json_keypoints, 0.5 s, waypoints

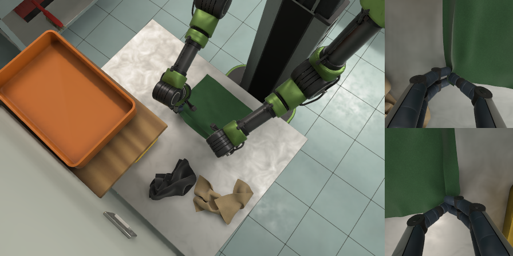R 411 -145 850, 9 0 -100, 99 -4 9, 0, tips 0 -4 143, 12 0 145, -12 4 147. L 420 102 850, 8 0 -100, -100 4 -8, 0, tips 0 8 145, 12 -5 146, -12 -3 146. Base. Camera 729 210 2141, -21 -19 -96, -66 75 0
{"right": {"points": [400.3, -144.1, 969.8, 401.2, -144.1, 849.4, 421.1, -145.0, 851.2], "thumb": [0.0, -3.6, 143.1], "index": [11.5, -0.3, 144.6], "middle": [-11.5, 4.0, 146.6]}, "left": {"points": [410.5, 102.8, 969.5, 410.3, 102.8, 849.1, 430.2, 102.1, 850.7], "thumb": [0.0, 7.7, 144.8], "index": [11.5, -4.7, 146.2], "middle": [-11.5, -3.0, 146.1]}, "base": [0.0, 0.0, 0.000]}

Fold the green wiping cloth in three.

{"right": {"points": [401.2, -144.6, 971.5, 378.7, -143.4, 849.8, 439.4, -146.1, 853.7], "thumb": [0.0, -31.1, 145.4], "index": [11.5, 26.6, 146.5], "middle": [-11.5, 29.7, 146.3]}, "left": {"points": [410.6, 102.8, 969.4, 410.2, 102.8, 849.0, 430.4, 102.0, 850.7], "thumb": [0.0, -16.5, 130.9], "index": [11.5, 14.0, 136.5], "middle": [-11.5, 15.1, 135.9]}, "base": [0.1, 0.0, 0.000]}
